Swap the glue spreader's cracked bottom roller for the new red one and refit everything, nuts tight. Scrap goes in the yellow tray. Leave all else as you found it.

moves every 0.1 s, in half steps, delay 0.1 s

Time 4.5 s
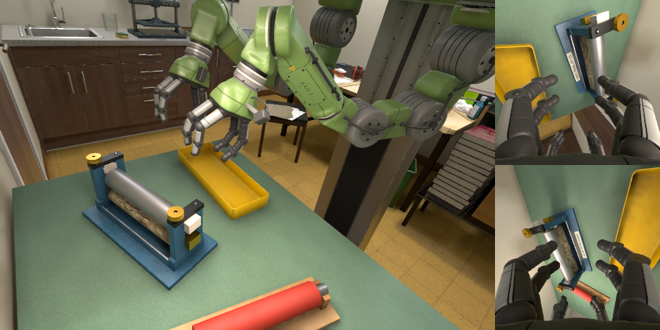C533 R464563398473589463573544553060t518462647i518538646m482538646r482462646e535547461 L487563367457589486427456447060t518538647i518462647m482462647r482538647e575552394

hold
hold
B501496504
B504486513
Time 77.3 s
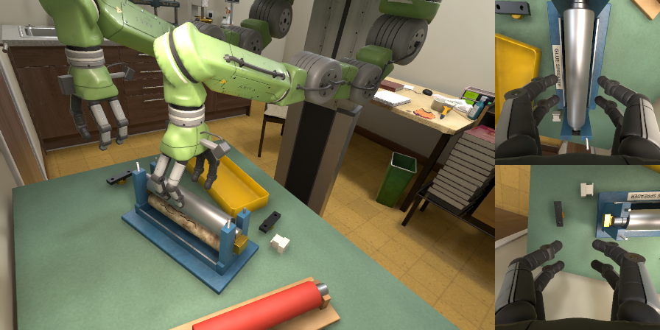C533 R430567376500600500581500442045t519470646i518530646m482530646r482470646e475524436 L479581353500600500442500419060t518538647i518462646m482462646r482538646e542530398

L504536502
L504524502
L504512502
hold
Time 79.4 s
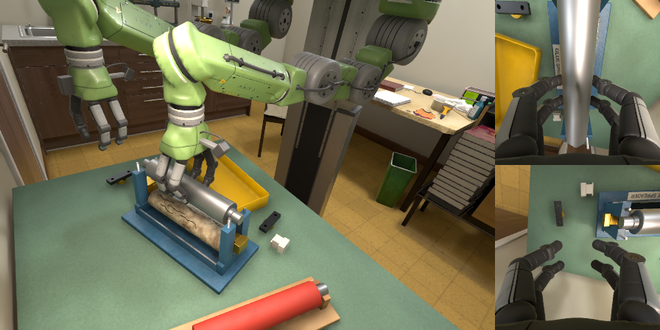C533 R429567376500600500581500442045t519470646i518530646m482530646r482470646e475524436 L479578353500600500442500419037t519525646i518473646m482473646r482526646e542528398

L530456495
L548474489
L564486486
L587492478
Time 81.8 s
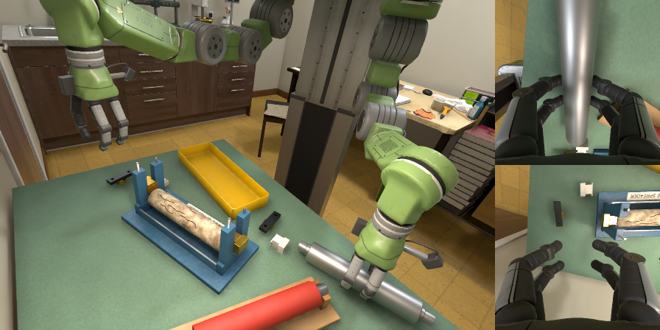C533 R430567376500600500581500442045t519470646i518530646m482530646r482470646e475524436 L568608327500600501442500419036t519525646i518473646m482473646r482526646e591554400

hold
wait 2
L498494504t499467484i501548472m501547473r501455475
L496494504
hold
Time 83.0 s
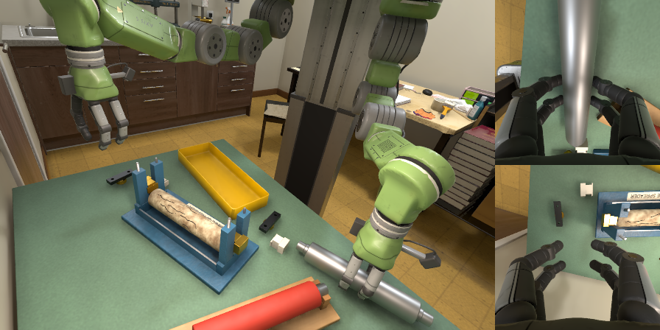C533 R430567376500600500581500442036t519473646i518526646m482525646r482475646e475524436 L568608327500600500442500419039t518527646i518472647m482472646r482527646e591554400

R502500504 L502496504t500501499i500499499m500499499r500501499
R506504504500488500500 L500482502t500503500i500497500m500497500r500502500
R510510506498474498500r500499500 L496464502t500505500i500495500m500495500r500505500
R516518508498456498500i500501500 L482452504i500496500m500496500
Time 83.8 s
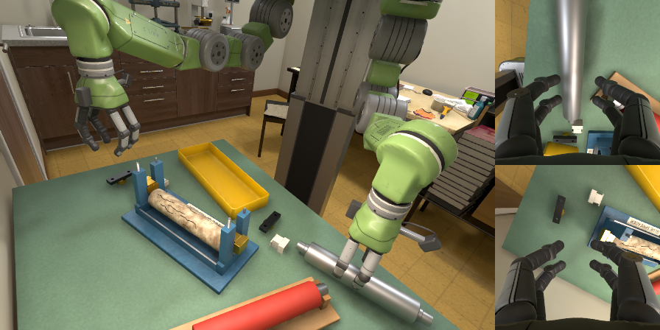C533 R434573377502600498598498482039t519473646i518528647m482528647r482472647e477529438 L560597327499600501442500419052t518534646i518466646m482467646r482534646e587548398

R526534509494420498500 L392466503504500506500
R526534509492420498500 L382468505504500506500
R526534507492420498500 L380474505502500506500
R524532507492426500500 L388480503502500506500
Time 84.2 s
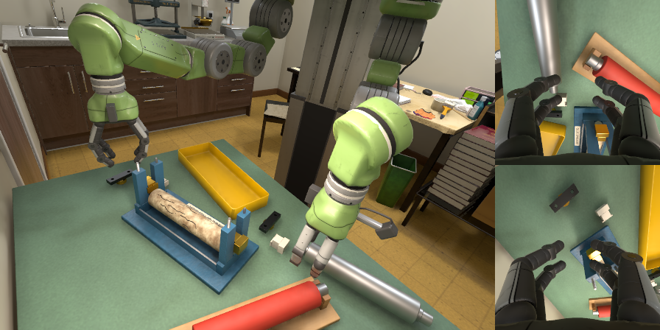C533 R439581378506600496592497540039t519473646i518528647m482528647r482472647e480535442 L538591328496600504442501419052t518534646i518466646m482467646r482534646e577542392

R522526507494436500500 L402488503502500506500
R518520506494454500500 L428494504502500506500
R512512504496470500500 L452496503
R508504504498484500500 L478498501
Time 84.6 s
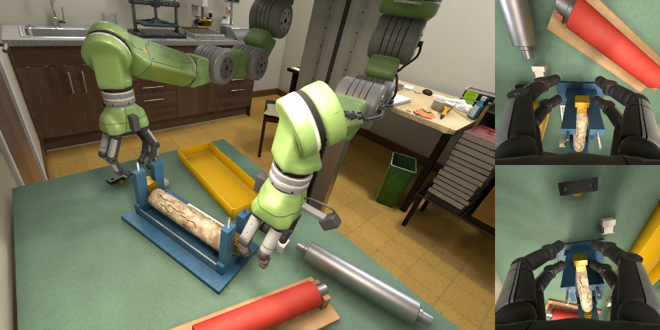C533 R443587378508599494564499577039t519473646i518528647m482528647r482472647e483539444 L517588328493600507442501419052t518534646i518466646m482467646r482534646e565537387

hold
hold
L504498502500500502500
hold
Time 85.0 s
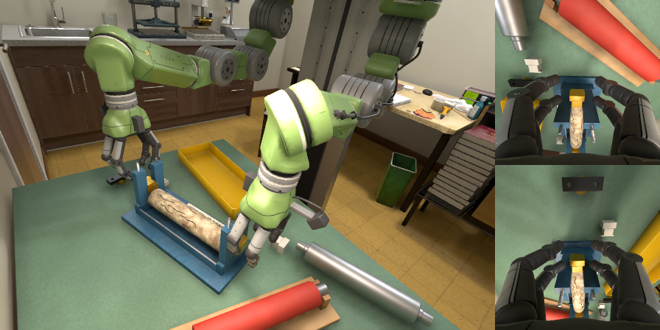C533 R444588378509599494558500581039t519473646i518528647m482528647r482472647e483540444 L514588328492600506442501419052t518534646i518466646m482467646r482534646e564537387

hold
hold
hold
R500498502 L504498502
hold
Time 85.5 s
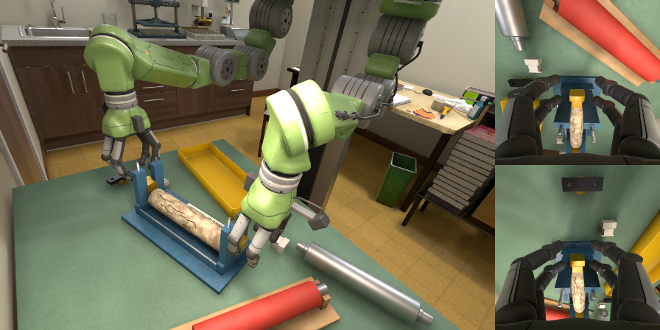C533 R444588378509599494558500581039t519473646i518528647m482528647r482472647e483540444 L514588328492599506442500419052t518534646i518466646m482467646r482534646e564537387

hold
hold
R504510500 L498512506
R508522496500498500500 L492524508
R512528492 L490528510
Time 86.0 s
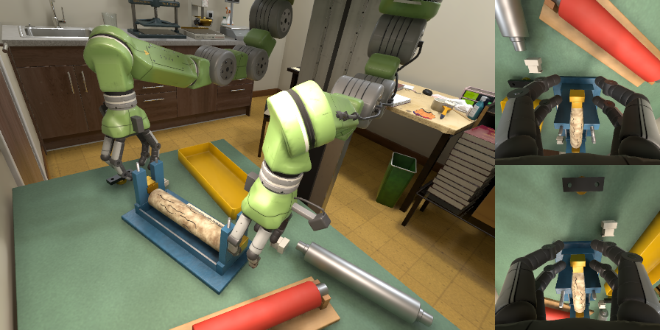C533 R444588378508599494558500581039t519473646i518528647m482528647r482472647e483540444 L514589328492599506442500419052t518534646i518466646m482467646r482534646e564538387

R512524492 L492522510498498500500
R508514498 L496514508
hold
hold
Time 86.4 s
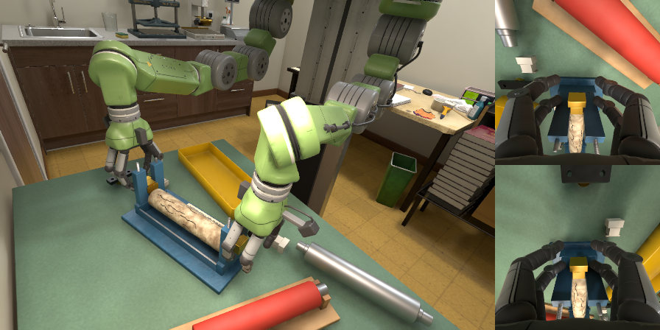C533 R446594376509599494557500582039t519473646i518528647m482528647r482472647e484543443 L512594330492600506442500418052t518534646i518466646m482467646r482534646e563541388

R502498502
hold
R502498502 Lm500509500r500491500
Lm500512501r500487501
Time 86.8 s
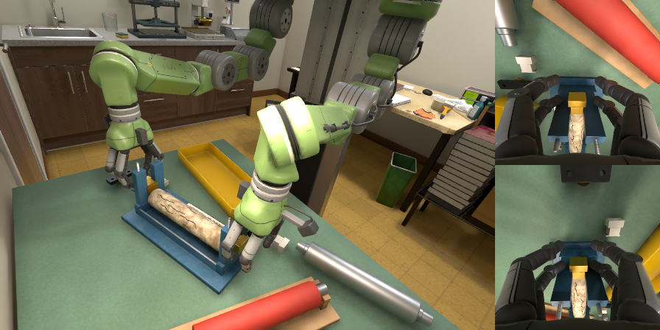C533 R446594376509599494558500582039t519473646i518528647m482528647r482472647e484543443 L512594330492600506442500418052t518534646i518466646m482467646r482533646e563541388

Lm500521494r500479494
Lm500521493r500479493
Lt501500501m500520492r500480492
Lm500520492r500480492
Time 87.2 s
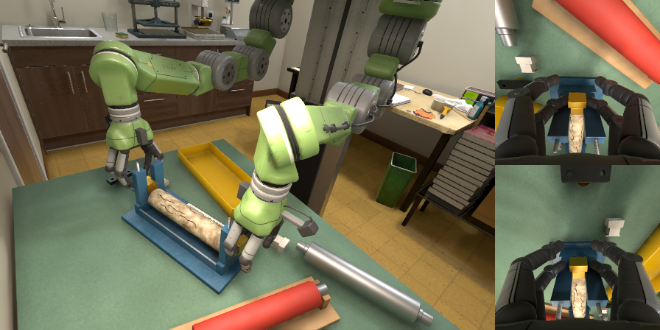C533 R446594376509599494558500582039t519473646i518528647m482528647r482472647e484543443 L512594330492600506442500418052t518534646i518466646m482480645r482520645e563541388

hold
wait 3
Rm500488501r500511502
Rm500479494r500521494
Rm500479493r500521493
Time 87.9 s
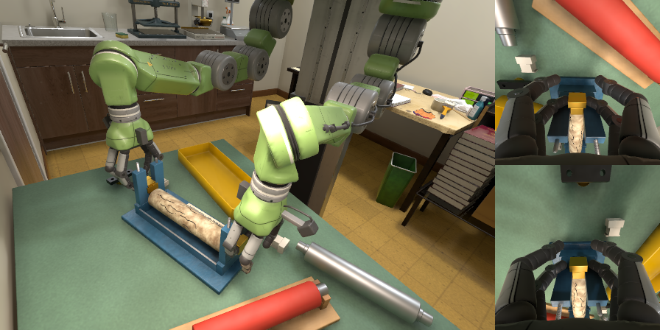C533 R446594376509599494558500582039t519473646i518528647m482523648r482477648e484543443 L512594330492600506442500418052t519534647i518466646m482480645r482520645e563541388

Rm500479492r500521492
Rm500480492r500520492
Rr500520492
hold
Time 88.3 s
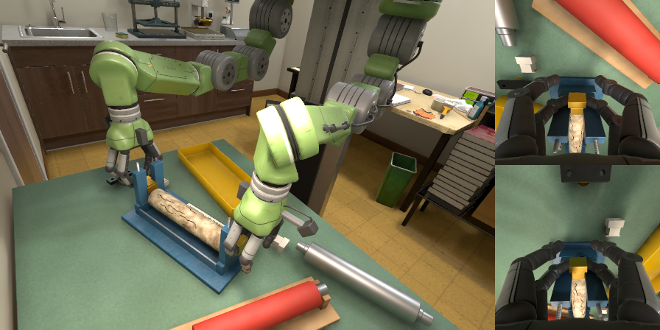C533 R446594376509599494557500582039t519473646i518528647m482521647r482480646e484543443 L512594330492600506442500418052t519534647i518466646m482480645r482520645e563541388

hold
hold
R502484502 L502482502
R502472502 L502464502
R502460504 L504448502
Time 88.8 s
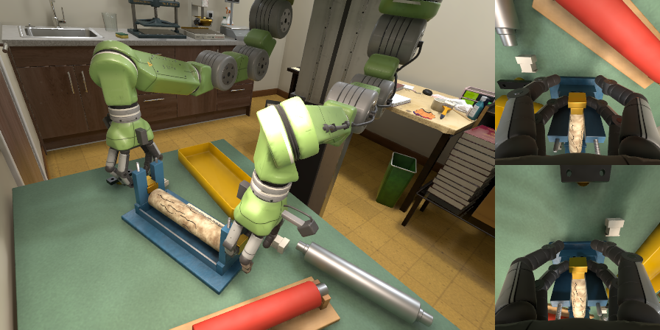C533 R446593376509599494558500582039t519473646i518528647m482521647r482480646e484542443 L512593330492600506442500418052t519534647i518466646m482480645r482520645e563541388

R502454504 L504442502
R502452504 L504442502
R502452502 L502442502
R502452502 L504442502502498500500
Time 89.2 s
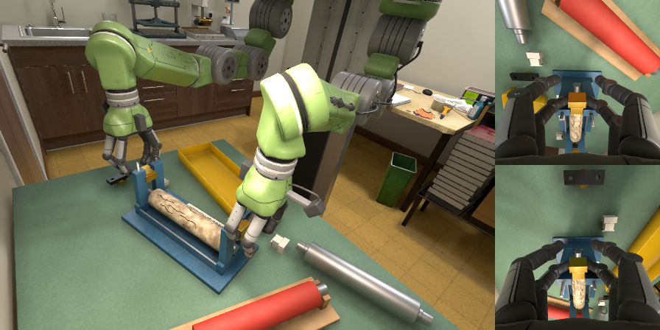C533 R446584376508599494558500582039t519473646i518528647m482521647r482480646e484538443 L512583330492600505442500418052t519534647i518466646m482480645r482520645e563535388

R502450504 L506446506502494500500
R500454504 L514462514500484500500
R498462506 L525478527500472498500
R492480512 L541492541500456498500
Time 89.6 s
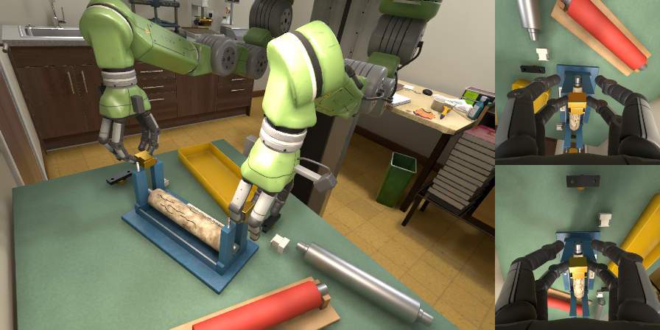C533 R446576376508599494558500582039t519473646i518528647m482521647r482480646e483531442 L512573330492599506445500416052t519534647i518466646m482480645r482520645e563529388

R484500518 L555500553500440498500
R475518525 L566520564500428496500e550544561
R469528529 L570538568500422496500e554546573
R467540529 L570558568502420498500
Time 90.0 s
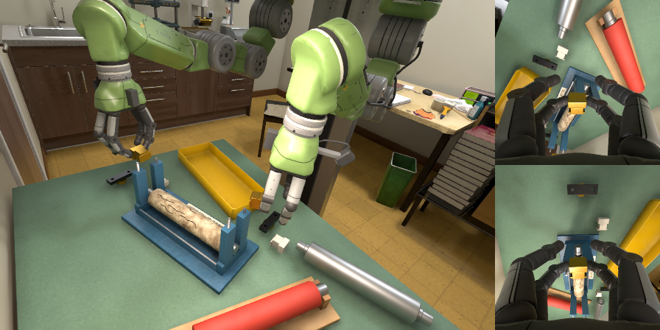C533 R442574379509599494558500582039t519473646i518528647m482521647r482480646e482530444 L523573340491600501485499401052t519534647i518466646m482480645r482520645e572537399

R469550525 L566576564502424500500
R478556517 L564586562500424500500
R488562512 L564590562500424500500
R498572506e502536506 L562584560500430500500e527548539
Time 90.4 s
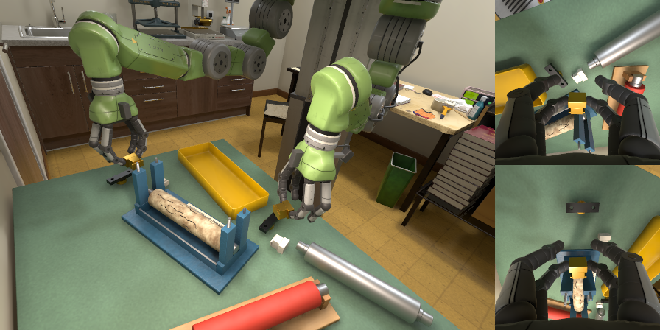C533 R436585384509599494558500582039t519473646i518528647m482521647r482480646e479537446 L537587353492600495541499409052t519534647i518466646m482480645r482520645e584553415

R502578504 L557574554500438502500
R502574502 L543558543498452504500
R502564502 L529544531500468502500
R502546502e500514500 L516534514502482500500e508532512
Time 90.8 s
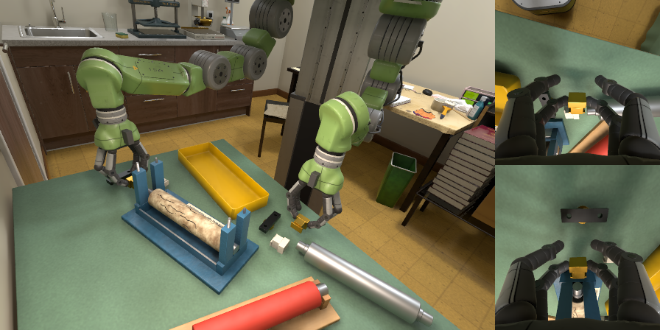C533 R435601385509599495557499582040t519473646i518528647m482521647r482480646e479545447 L549603364493599491577500436052t519534647i518466646m482480645r482520645e595566429

R502532502 L506528504
R502514502 L502516500
hold
R502496502
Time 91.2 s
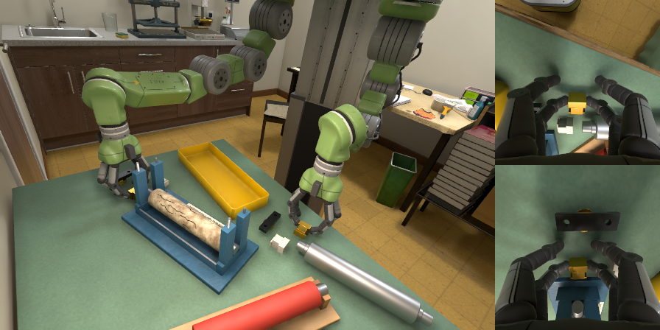C533 R435609385509599494558500582040t519473646i518528647m482521647r482480646e479547448 L551609365494600492582500442052t519534647i518466646m482480645r482520645e596571431

hold
hold
hold
hold
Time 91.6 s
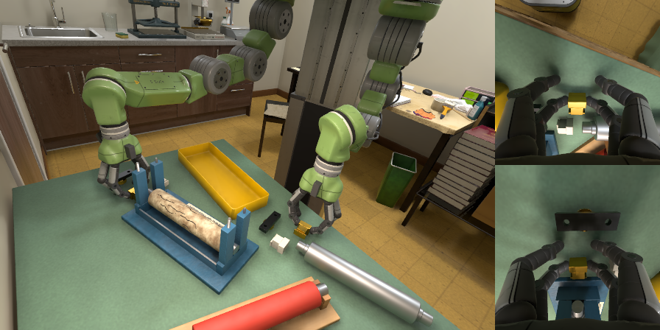C533 R435609385509599494558500582040t519473646i518528647m482521647r482480646e479547448 L551609365494600492581500442052t519534647i518466646m482480645r482520645e596571431

hold
hold
hold
R502498502500502500500m500490497r500510497 L500500502m500510497r500490497
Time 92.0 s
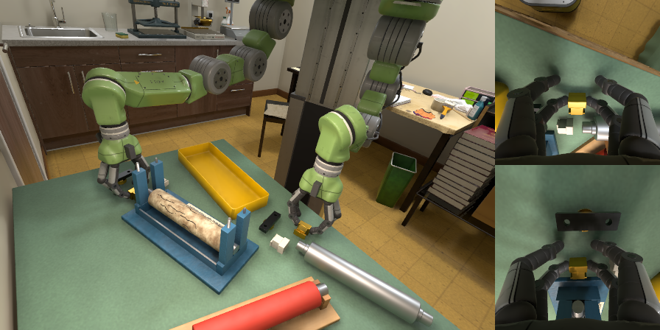C533 R435609385509599494558500582040t519473646i518528647m482521647r482480646e479547448 L551609365494600492581500442052t519534647i518466646m482480645r482520645e596571431

Rm500499500r500501500 Lm500501500r500499500
Rt500499500i500501500m500501500r500499500 Lt500501500i500499500m500499500r500501500
Rt500498500i500502500m500501500r500499500 L502498500t500502500i500498500m500499500r500501500
Rt500497500i500503500m500502500r500498500 Lt500503500i500497500m500498500r500502500
